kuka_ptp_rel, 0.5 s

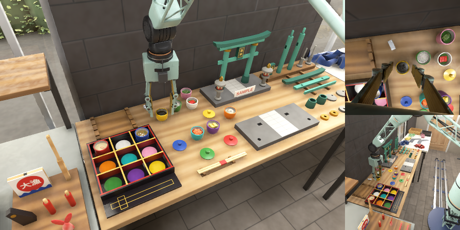R joints 88 58 82 0 40 17, 66 -912 853, 0 0 -100, -97 25 0, 72. Torso joints 188. Base. Camera 349 -229 1468, -33 -68 -66, -90 43 1

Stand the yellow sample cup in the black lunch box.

PTP_REL {A1 0.01, A2 -0.01, A3 -0.04, A4 -0.03, A5 0.15, A6 0.01}
GRIP(43.1)
